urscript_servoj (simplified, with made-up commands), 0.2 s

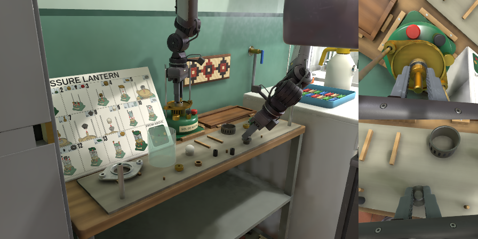R joints 62 30 -138 115 17 -69 -77, 319 -62 43, 57 13 -81, 22 -97 0, 17. L joints 95 -5 -138 55 -50 30 -169, 587 32 141, 0 0 -100, -53 85 0, 26. Torso joints 835. Base. Camera -243 740 433, 72 -61 -33, -65 -76 0
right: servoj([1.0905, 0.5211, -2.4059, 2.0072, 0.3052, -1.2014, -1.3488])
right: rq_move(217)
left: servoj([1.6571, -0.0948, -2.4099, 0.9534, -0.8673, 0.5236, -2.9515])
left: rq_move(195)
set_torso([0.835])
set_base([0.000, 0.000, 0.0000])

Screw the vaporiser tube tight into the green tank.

right: servoj([1.0898, 0.5222, -2.4046, 2.0070, 0.3035, -1.2003, -1.3485])
right: rq_move(224)
left: servoj([1.6503, -0.0932, -2.3963, 0.9429, -0.8838, 0.5187, -2.9093])
left: rq_move(161)
set_base([0.000, 0.000, -0.0003])
